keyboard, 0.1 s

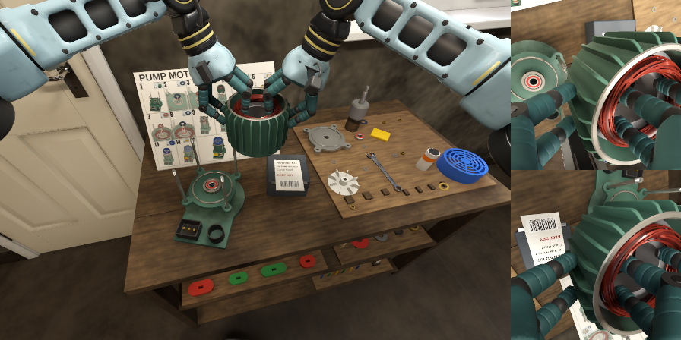R 55 274 407, -36 93 3, -93 -36 7, 32, tips 19 -24 130, 19 24 131, -19 24 131, -19 -25 130. L -45 273 415, 36 93 -3, 93 -36 -7, 32, tips 18 23 130, 19 -26 130, -19 -26 130, -19 23 130. Base. Head 4 48. Camera 559, 0 75 67, 100 0 0

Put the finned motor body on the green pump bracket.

R> x14 L> x15 ring 0 -1 0 B -5 22 -0.5
